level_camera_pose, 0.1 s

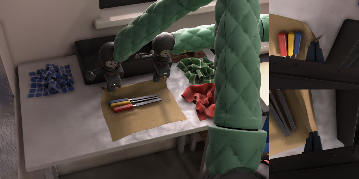R 89 886 1084, -8 96 25, -28 -27 92, 2. L -96 887 1026, -8 96 27, -28 -28 92, 2. Camera 943, 0 66 75, 100 0 0
R522722521492596525472473592002 L476722507492596527472472592002

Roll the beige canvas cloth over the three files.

R523719517489593536473462589000 L477719503489592537473461588001
